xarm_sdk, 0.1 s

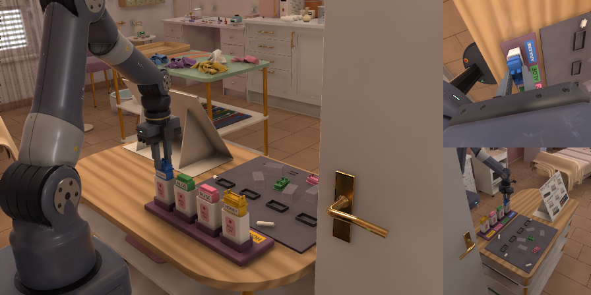R 461 138 152, 0 0 -100, 100 -10 0, 23. Base. Camera -258 -742 647, 68 63 -38, 66 -75 -5
arm.set_servo_cartesian([460.5, 138.3, 152.2, 179.8, -0.1, 84.5])
arm.set_gripper_position(179)
base.move(0.0, 0.0, 0.0)

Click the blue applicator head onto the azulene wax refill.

arm.set_servo_cartesian([459.5, 138.2, 136.1, 180.0, -0.1, 84.5])
arm.set_gripper_position(9)
base.move(0.1, 0.1, 0.0)
